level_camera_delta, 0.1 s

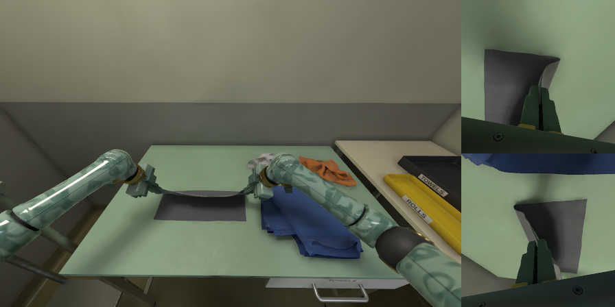R 64 484 383, -46 85 26, -3 28 -96, 2. L -292 498 396, 24 93 27, -2 -27 96, 2. Base. Head 0 38. Camera 1388, 0 62 79, 100 0 0

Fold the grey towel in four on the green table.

R500518483509500501501 L501515486509500500501 B500500500
